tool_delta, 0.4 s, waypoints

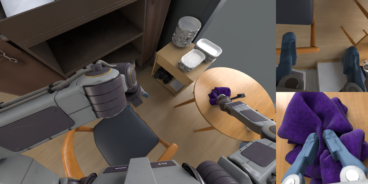R 635 653 216, 60 61 51, 65 0 -76, 5. L -4 364 103, 22 98 -5, 84 -16 53, 72. Base. Camera 1251, 0 93 36, 100 0 0

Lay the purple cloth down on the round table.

R488501506501499500495 L500500500 B500500500
